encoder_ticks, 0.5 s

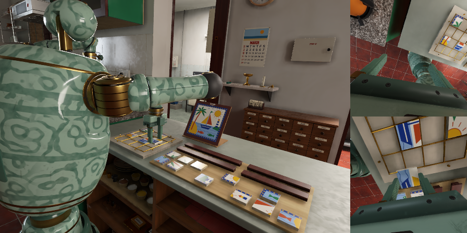R joints 109 36 -108 120 -118 90 -26, 420 -130 66, 0 -1 -100, 99 -12 0, 51. L joints 147 64 -108 117 163 -128 98, 400 304 294, 0 0 -100, 0 -100 0, 110. Torso joints 255. Base. Camera -278 -662 413, 82 50 -26, 53 -84 6
3291,2453,819,3410,710,3078,1747,51,3721,2775,816,3377,3906,596,3166,110,255,0,0,2048

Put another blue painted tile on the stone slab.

3249,2186,865,3156,743,3089,1757,45,3721,2775,816,3377,3906,596,3165,110,255,0,0,2048
